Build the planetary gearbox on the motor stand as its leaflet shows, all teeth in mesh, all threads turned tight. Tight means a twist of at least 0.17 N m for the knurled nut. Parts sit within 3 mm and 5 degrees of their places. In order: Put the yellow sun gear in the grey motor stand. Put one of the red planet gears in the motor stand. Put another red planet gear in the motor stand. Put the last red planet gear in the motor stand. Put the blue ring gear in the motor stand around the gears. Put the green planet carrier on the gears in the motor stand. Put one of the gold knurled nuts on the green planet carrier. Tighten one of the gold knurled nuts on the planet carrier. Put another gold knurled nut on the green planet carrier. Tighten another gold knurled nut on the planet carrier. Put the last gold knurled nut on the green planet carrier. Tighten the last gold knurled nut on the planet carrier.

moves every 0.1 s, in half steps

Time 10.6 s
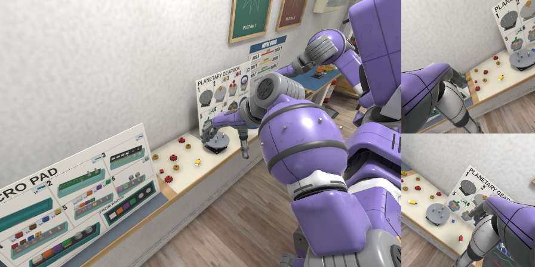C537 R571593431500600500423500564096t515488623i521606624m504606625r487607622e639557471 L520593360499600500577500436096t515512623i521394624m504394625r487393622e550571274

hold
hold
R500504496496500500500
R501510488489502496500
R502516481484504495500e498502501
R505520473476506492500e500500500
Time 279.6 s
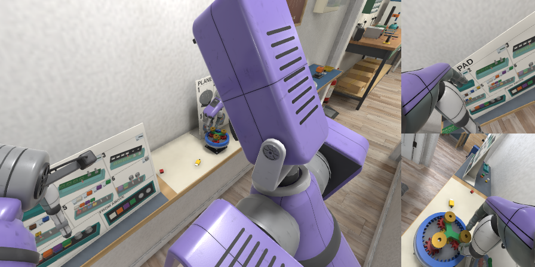C537 R517642447500600500423500436015t515526624i515568625m507543574r490540566e594586426 L431593307500600500576500435096t515512623i521394624m504394625r487393622e460570221

Rt500505500i500495500
Rt500504500i500495500
Rt500500499i500499500
Rt501505498i501494498
Rt501511497i502489497m500500497r500500497
R500500500500506500500t501515496i502486495
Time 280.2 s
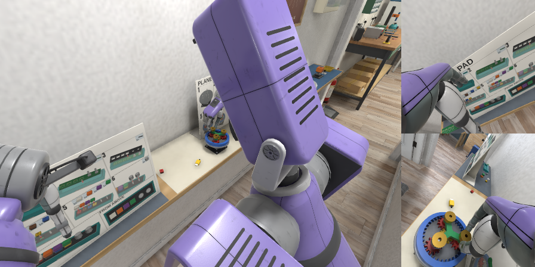C537 R517642447500600500422500437010t515529624i515564625m507543572r490540564e594586426 L431593307500600500576500435096t515512623i521394624m504394625r487393622e460570221

R503500501500544500500m500500497r500500497
R503502501500586500500m500500497r500500497
R503500501500598500500i502487496m500500497
R502500499500592500500m500500497r500500497
R500500500501588502500m500500497r500500497
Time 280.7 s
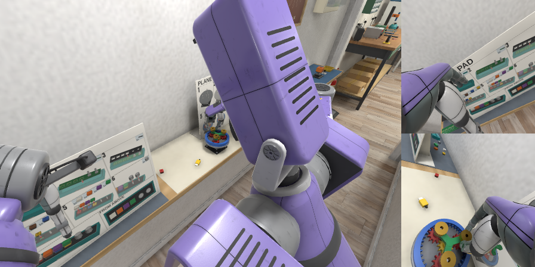C537 R517642447501600500400501506009t514530624i515564625m507543568r490540560e608587421 L431593307500600500576500435096t515512623i521394624m504394625r487393622e460570221

R500500500501586502500
R502500499501586502500t503513497i502486496m500500497r500501497
R500500500500588500500
R500500500500592500500e476486514
R499500498500598500500m500501498r500501499
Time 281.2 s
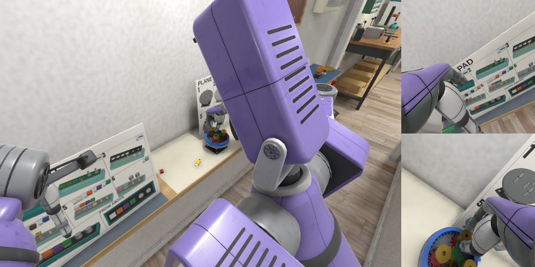C537 R517642447500600500436500577009t514530624i515564625m507543564r490541557e609587420 L431593307499600500576500435096t515512623i521394624m504394625r487393622e460570221

R499502498500606500500e428474531
R498502501500614500500
R498500501499616498500m500501499r500501500e389470533
R498500501499618498500
R500500500501616497500e387482516
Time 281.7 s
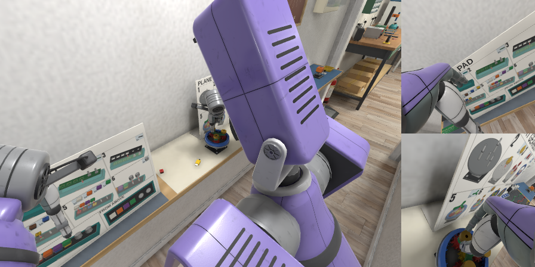C537 R517642447498600500535501594010t514529624i515563625m507545562r490543556e587581427 L431593307500600500576500435096t515512623i521394624m504394625r487393622e460570221

R499502498500618496500e394486507
R499502498498616496500t505514496i502487496e402478499
R498500501498606496500e416470492 Le500500500
R498500501499564498500
hold
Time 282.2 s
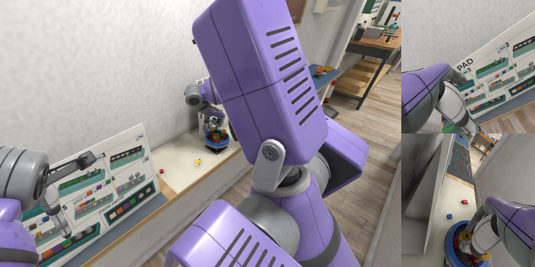C537 R517642447499600500592500539010t514530624i515564625m507545562r490543556e565576427 L431594307500600500576500435096t515512623i521394624m504394625r487393622e460570221

hold
hold
R498500501499496498500t503510498i501491498
R498500501499486498500t501503499i500497499
R500500500499470498500t500499500i500501500e515490499
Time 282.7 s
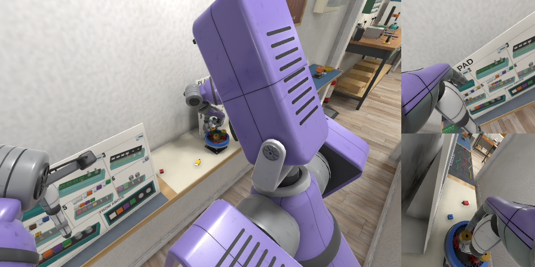C537 R517642447500600501589500545011t514529624i515565625m507545562r490543556e565576427 L431593307500600500576500435096t515512623i521394624m504394625r487393622e460570221

R500500500498452501500t500498500i500501500
R500500500498428501500t500498500i500502500
R500500500500404500500t500498500e569492499
R502500499500394500500t500497500i501503500
R502500499500394500500i500502500
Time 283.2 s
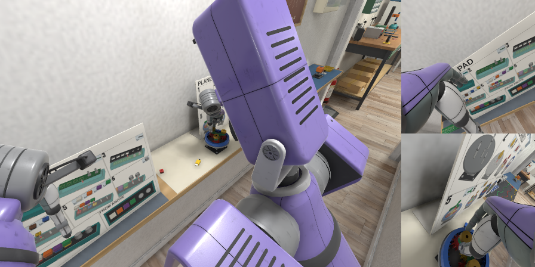C537 R517642447500600500531500595016t515525624i515568625m507545562r490543556e580574427 L431593307500600500576500435096t515512623i521394624m504394625r487393622e460570221

R502502499500392500500t500498500m500499504r500499503
R500500500498394501500m500499506r500498506
R500500500498392501500i500501500r500497507
R502500499500394500500m499500506r500499506
R503500501501400502500m499500502r500500504
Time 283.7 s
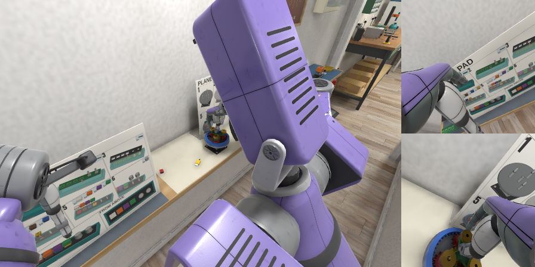C537 R517642447501600500438501578018t514524624i515570625m506544570r490540564e606584422 L431593307500600500576500435096t515512623i521394624m504394625r487393622e460570221

R501500502499408503500m500500502
R501500502498412501500m500500502
R502500504498414501500r500500501
R500500504498418501500m500500502
R499500503498414501500m500500502
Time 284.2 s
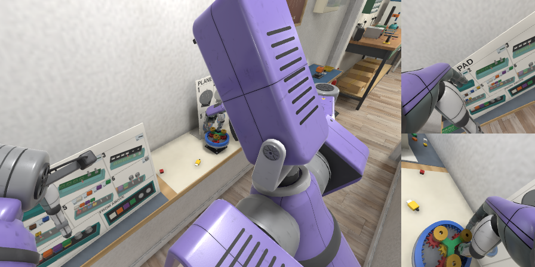C537 R518642447501600500401501510018t514524624i515570625m506544572r490541566e610587420 L431593307500600500576500435096t515512623i521394624m504394625r487393622e460570221

R498498501498412501500m500500502
R500500500498406501500m500500502
R500500500498398501500
R498500501499420503500
R497500499501462502500
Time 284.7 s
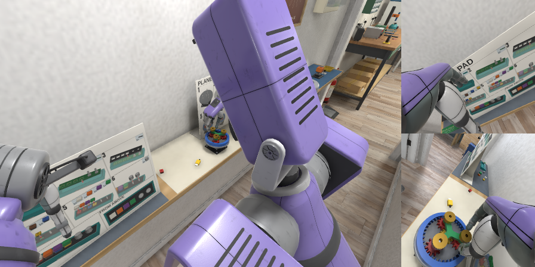C537 R517642447499600500422499437018t514524624i515570625m506544574r490541566e596585426 L431593307500600500576500435096t515512623i521394624m504394625r487393622e460570221

hold
R502500499499500498500
R500500500499500498500
hold
Rt501505500i500495500
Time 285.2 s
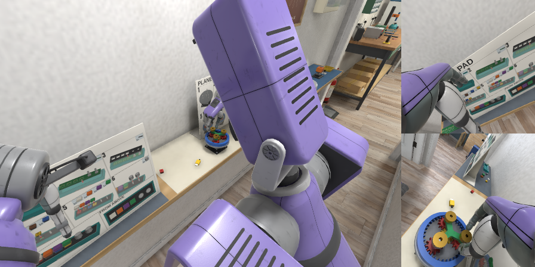C537 R517642447500600500423500437018t514524624i515570625m506544574r490541566e594585426 L431593307500600500576500435096t515512623i521394624m504394625r487393622e460570221

hold
Ri500495500
Rt500504500i500495500
Rt500503499i500496499
Rt500508498i501491497m500500498r500500498
Rt501514496i502486495m500500497r500500497
hold
R501500502500528500500t501514496m500500497r500500497e526492494
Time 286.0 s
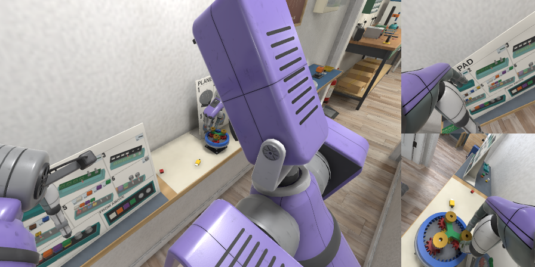C537 R517642447500600500422500438010t515529624i515564625m506544571r490541563e594585426 L431593307500600500576500435096t515512623i521394624m504394625r487393622e460570221

R501500502500572500500m500500497r500500497
R501500502500596500500m500500497
R501500502501594502500m500500497r500500497
R501500502501590502500
R500500500500586500500t502513496i502486496m500500497r500501497
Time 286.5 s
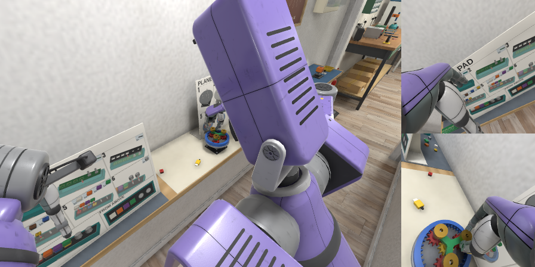C537 R517642447501600500401501515009t514530624i515564625m507544567r490541559e609587420 L431593307500600500576500435096t515512623i521394624m504394625r487393622e460570221

R500500500500584500500
R500500500500584500500m500500497r500501498
R500500500500588500500
R500500500500590500500t503513497m500501498r500501499
R498500501500598500500
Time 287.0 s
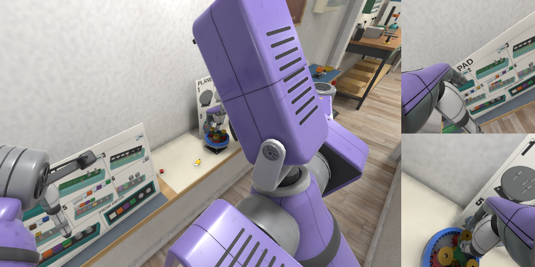C537 R517642447500600499443501582010t514530624i515564625m507544564r490542556e608587421 L431593307500600500576500435096t515512623i521394624m504394625r487393622e460570221

R501500502500608500500e422476532
R500500500502614499500
R500500500501618497500e384466528
R498500501499618498500e382468518 Le496506502
R500500500499616498500
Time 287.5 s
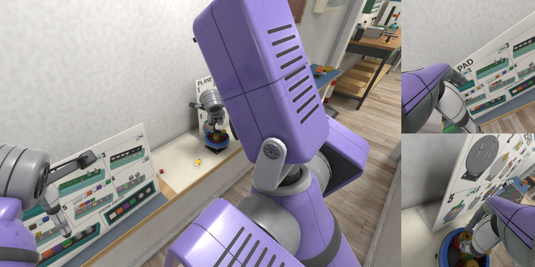C537 R517642447499600500542501591010t514529624i515564625m507545563r490543556e584579428 L431594307500600499576500435096t515512623i521394624m504394625r487393622e460570221

R502500499499616498500e400492505
R500502500498618496500e404478496
R499500498498590496500e429474492 Le500498500
R499500498501544497500
hold
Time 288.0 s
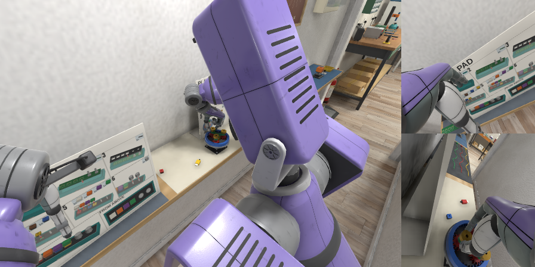C537 R517642447500600500592500538010t514529624i515564625m507545563r490543556e564576427 L431594307500600500576500435096t515512623i521394624m504394625r487393622e460571221

hold
R500500500
R500500500500496500500t502507498i501494498
R500500500500492500500t499500500i500499500
R500500500500480500500t500499500i500501500
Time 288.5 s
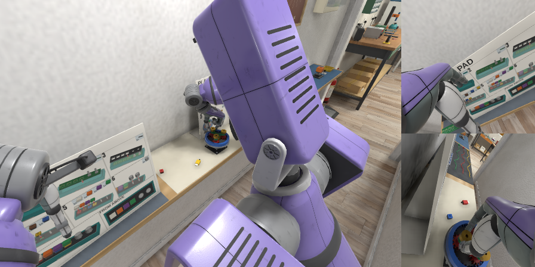C537 R517642447500600500591500541011t515529624i515565625m507545563r490543556e565576427 L431593307500600500576500435096t515512623i521394624m504394625r487393622e460571221

R500500500498462501500t500498500i500501500
R500500500498440501500t500498500i500502500
R500500500500414500500t500497500i500502500e558490500
R500500500501398502500t500497500i500503500
R500500500501394502500i500502500m500499504r500499503
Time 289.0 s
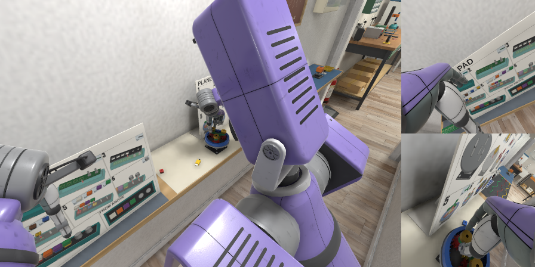C537 R517642447500600500541500591017t514525624i515568625m507545563r490543556e577575427 L431593307500600500576500435096t515512623i521394624m504394625r487393622e460571221

R500500500500392500500m500500506r500499505
R500500500500392500500i500501500m500500506r500499505
R502500499499394503500m500500506r500499506
R503498501499394503500m500499504r500499505
R501498502501398502500m499499504
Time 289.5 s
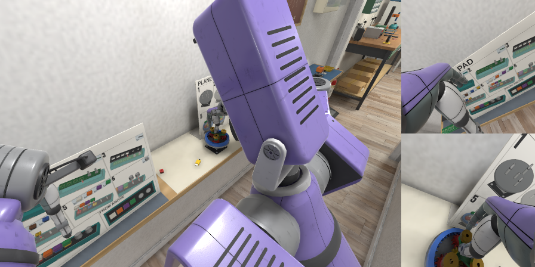C537 R517642447501600500445501584018t514524624i515570625m507544572r490540565e604583423 L431593307500600500576500435096t515512623i521394624m504394625r487393622e460571221

R501500502501402502500
R501502502498410501500
R500500504496416502500t501500500
R499500503498416501500
R501500502499418503500
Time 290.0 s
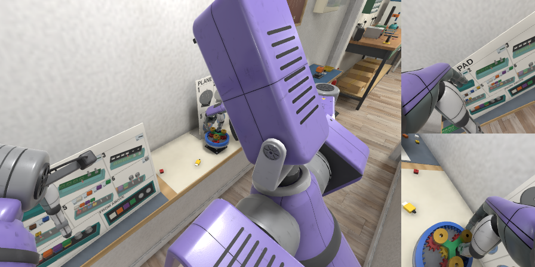C537 R517642447501600500401501517018t515524624i515570625m506543574r490540566e611587419 L431593307500600500576500435096t515512623i521394624m504394625r487393622e460571221

R499498503499414503500
R499498503498410501500
R498500501500402500500
R498500501500404500500
R497500499500442500500e448492517
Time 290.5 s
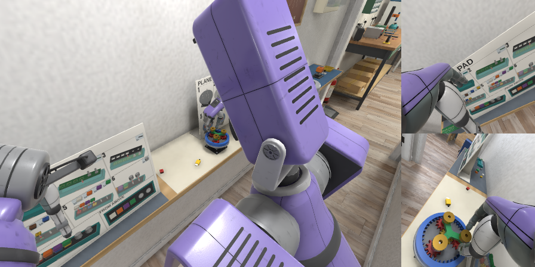C537 R517642447500600500421500439018t515524624i515570625m506543574r490540566e597585425 L431593307500600500576500435096t515512623i521394624m504394625r487393622e460571221

hold
R502500499500498500500
hold
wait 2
Rt500501500
Rt500505500i500495500
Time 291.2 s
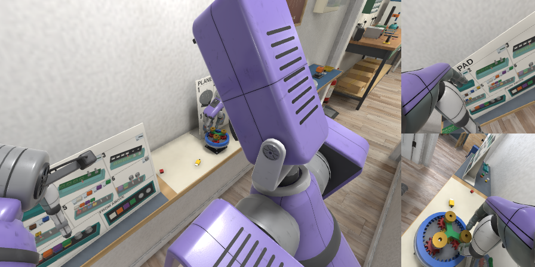C537 R517642447500600500423500437018t515524624i515570625m506543574r490540566e594585426 L431593307500600500576500435096t515512623i521394624m504394625r487393622e460571221

hold
Rt500505500
Rt500505500i500495500
Rt500499500i500495500
Rt500502499i500498499
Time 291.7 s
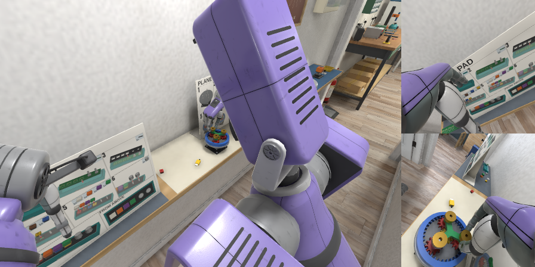C537 R517642447500600500423500437011t515528625i515565626m506543574r490540566e594585426 L431593307500600500576500435096t515512623i521394624m504394625r487393622e460571221

Rt500508498i500494498m500500499r500500499
Rt501514496i501489496m500500497r500500497
Rt501516496i502487496
Ri502486496m500500497r500500497
R500500500500530500500m500500497r500500497
R501500502499576498500m500500497
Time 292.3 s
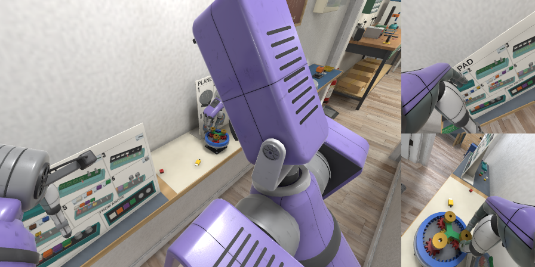C537 R517642447500600500417500444009t515529624i515564625m506543570r490541562e596585425 L431593307500600500576500435096t515512623i521394624m504394625r487393622e460571221

R503500501500598500500i502487496m500500497r500500497
R500500500501596502500
R500500500501586502500m500500497r500501497
R500500500500584500500
R500500500500584500500m500500497r500501498
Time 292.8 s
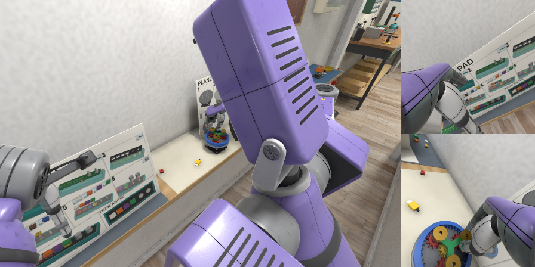C537 R517642447501600500403501524009t514530624i515564625m506544566r490541558e611588419 L431593307500600500576500435096t515512623i521394624m504394625r487393622e460571221

R500500500500584500500
R500500500500588500500m500501498r499501499
R500500500500592500500
R500500500500598500500e446480527
R500500500500610500500
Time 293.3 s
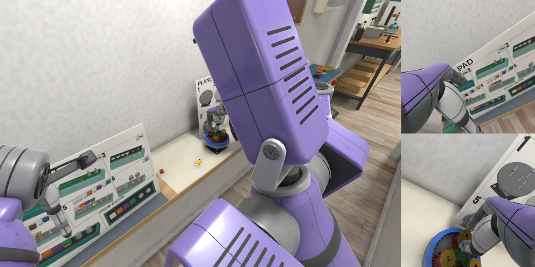C537 R517642447500600499453501588009t514530624i515564625m506544563r489542556e605586422 L431593307499600500576500435096t515512623i521394624m504394625r487393622e460571221

R500500500499614498500e399470534
R500500500501616497500e387468529
R500500500501616497500e385472519
R500500500501616497500t504514496r500501500
R500500500498620496500e397488504
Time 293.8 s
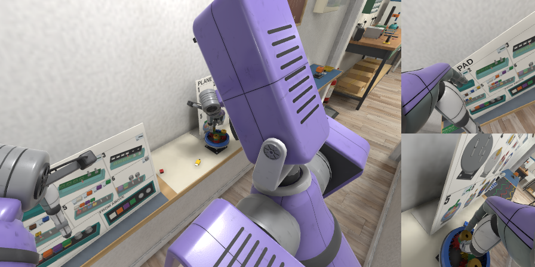C537 R517642447498600500554501584010t514530624i515564625m506544563r489543556e578580428 L431593307499600500576500435096t515512623i521394624m504394625r487393622e460570221

R502502499498616496500e407476497
R500500500498588496500e433474491 Le500502500
R500498500499540498500
hold
hold
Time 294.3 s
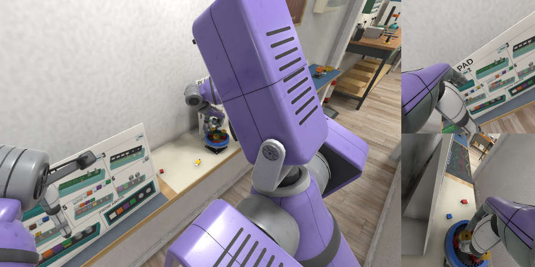C537 R517642447500600500592500539010t515529624i515564625m506544563r489543556e565576427 L431593307500600500576500435096t515512623i521394624m504394625r487393622e460571221

R500500500i502488496
R500500500499496498500t501507498i501494498
R500500500500488500500t500499500i499500500
R500500500500470500500i500501500
R500500500500452500500t500498500i500501500
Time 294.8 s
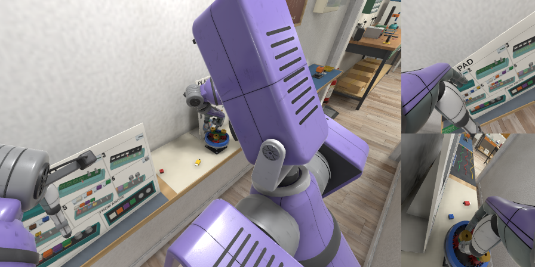C537 R517642447500600500587500549012t515528625i515565625m506544563r489543556e566576427 L431593307500600500576500435096t515512623i521394624m504394625r487393622e460571221

R500500500500428500500t500498500i501502500e547492501
R500500500500406500500t500497500i500503500
R500500500498396501500t500497500i500503500e588498497
R502500499498394501500t500497500m500499505r500498504
R502500499500392500500m500500506r501497506
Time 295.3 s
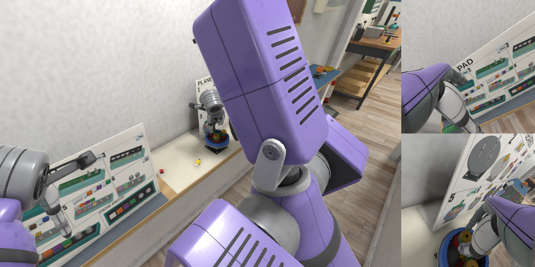C537 R517642447500600499522501598017t515524625i515569625m506544564r489543557e585576427 L431593307500600500576500435096t515512623i521394624m504394625r487393622e460571221

R500500500501392502500m500501507r501497507
R500500500499394503500m500500506r500499505
R501500502499394503500m500499505r500500504
R501500502501400502500
R501500502501408502500m500500502
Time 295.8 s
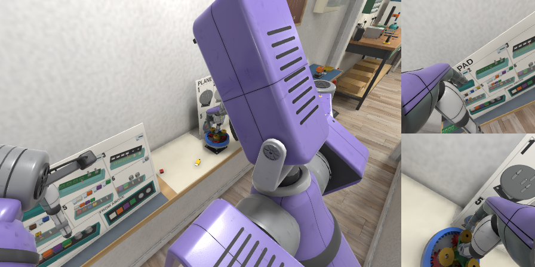C537 R517642447501600500431501573018t515523625i515570625m506543573r490540565e609585420 L431593307500600500576500435096t515512623i521394624m504394625r487393622e460571221

R501500502498412501500
R501500502496414502500
R500500504498418501500
R500500504498416501500
R498500501498412501500
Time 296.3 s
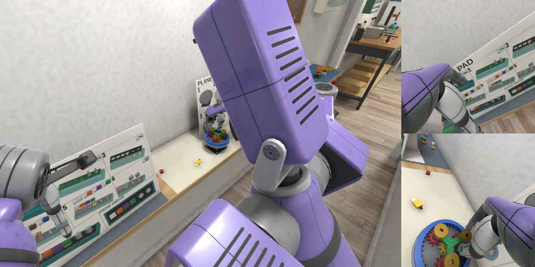C537 R518642447501600500400501502018t515523625i515570625m506543574r490540566e609586420 L431593307500600500576500435096t515512623i521394624m504394625r487393622e460571221

R498498501499406503500
R498500501501400502500
R497500499500420500500
R497500499500462500500
R500500500500490500500
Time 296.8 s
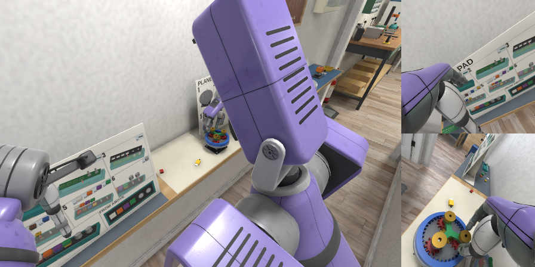C537 R517642447500600500423500437018t515523625i515570625m506543574r490540566e594585426 L431594307500600500576500435096t515512623i521394624m504394625r487393622e460571221

hold
hold
Rt500501500
Rt500506500i500496500
hold
Rt500505500i500496500
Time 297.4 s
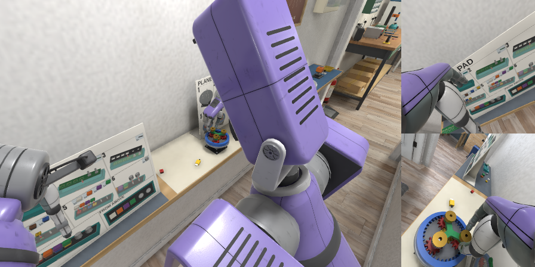C537 R517642447500600500423500436013t515527625i515567625m506543574r490540566e594585426 L431593307500600500576500435096t515512623i521394624m504394625r487393622e460571221

Rt500505500i500496500
Rt500500499i500495500
Rt500504499i500497499
R500500500t501509497i501492497m500500498r500500498
Rt501515496i502488496m500500497r500500497
R501500502500530500500t501515496i502487496
R502500499499574498500m500500497r500500497e564500480
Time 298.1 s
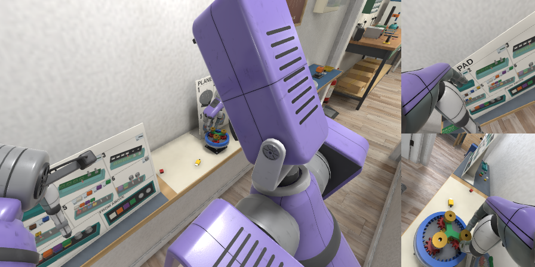C537 R517642447500600500418500443009t515530624i516564625m506544571r490540563e596585425 L431593307500600500576500435096t515512623i521394624m504394625r487393622e460571221

R502500499500594500500m500500497r500500497
R502500499501594502500m500500497
R502500499501590502500t503513496m500500497r500500497
R499500498500586500500
R499500498500582500500t504513496m500500497r500501497
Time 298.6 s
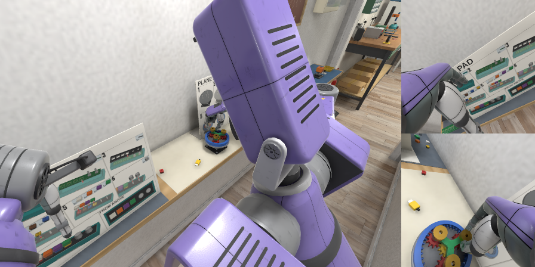C537 R517642447501600500402501522009t513530624i516564625m506544567r490541559e611587419 L431593307500600500576500435096t515512623i521394624m504394625r487393622e460570221

R499500498500584500500
R500500500500588500500m500500497r500501498
R500500500500590500500
R499500498502600499500
R499500498502608499500m500501499r500502499e420476533
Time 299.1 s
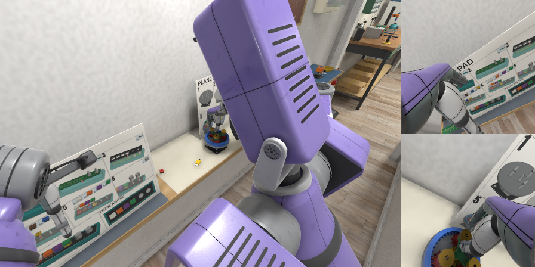C537 R518642447500600499451501587009t514530624i516565625m507544564r490542556e605586422 L431593307499600500576500435096t515512623i521394624m504394625r487393622e460570221

R497500499502614499500
R498500501501616497500e387468529
R498500501501618497500e383468520
R498498501501614497500
R500500500501616497500e400490505
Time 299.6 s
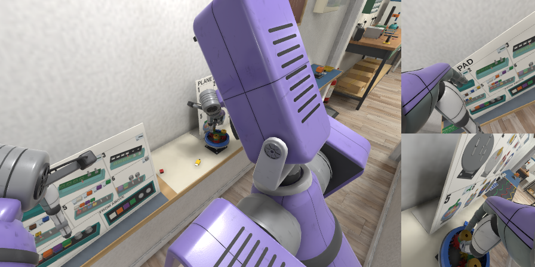C537 R517642447499600500552501585010t514530624i516564625m507545563r490544555e578580428 L431593307499600500576500435096t515512623i521394624m504394625r487393622e460570221

R500500500498616496500e407480497
R500498500499592498500t505514497i501488497e429474492 Le502500499
R498498501501544497500
hold
hold
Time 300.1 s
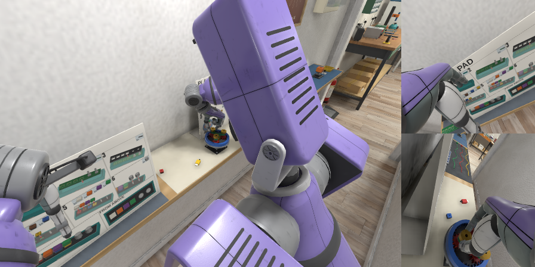C537 R517642447500600500592500538010t515530624i515564625m507545563r490544555e565576427 L431593307500600500576500435096t515512623i521394624m504394625r487393622e460570221

R501500502
R501500502500498500500t502507498i501494498
R501500502500492500500t499500500i500501500
R501500502500478500500t500499500
R501500502500462500500t500499500i500502500
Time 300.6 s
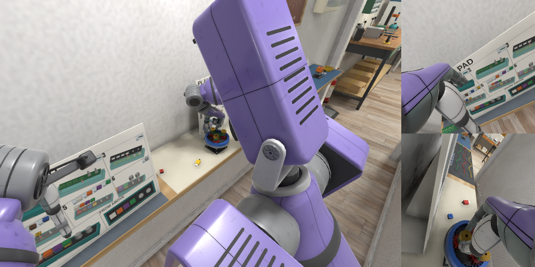C537 R517642447500600500589500545012t515528625i515566625m507545563r490544555e566576427 L431593307500600500576500435096t515512623i521394624m504394625r487393622e460570221

R501500502500440500500t500498500i500502500
R500500500500416500500t500498500i500503500e555488499
R502500499500400500500t500496500
R502500499500392500500t500497500
R500500500500392500500i500501500m500499505r500498504
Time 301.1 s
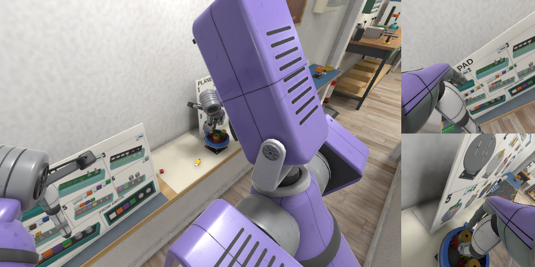C537 R517642447500600500531500595018t515524625i515569625m507545563r490544555e583575427 L431593307500600500576500435096t515512623i521394624m504394625r487393622e460570221

R500500500500394500500m500498507r500499505
R500500500498392501500m500498508r500499505
R500500500498392501500m500500503r500499506
R501500502499396503500m500500502
R501500502499404503500m500500502r500499504
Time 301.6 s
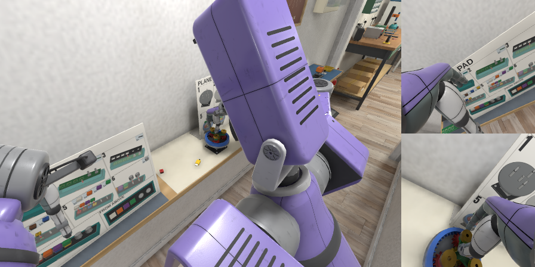C537 R517642447501600500438501578018t515523625i515570625m507543570r490541564e607585421 L431593307500600500576500435096t515512623i521394624m504394625r487393622e460571221

R501500502499410503500m500500502r500499502
R501500502499414503500m500500502
R500500504499416503500m500501502
R500500504498416501500
R499498503498414501500
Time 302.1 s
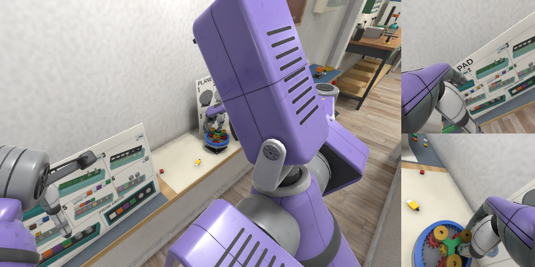C537 R518643447501600500400501510018t515523625i515570625m507543574r490540566e610587420 L431593307500600500576500435096t515512623i521394624m504394625r487393622e460570221

R498498501500410500500
R498500501500404500500
R497500499498406501500
R497500499499442503500
R498500501500478500500
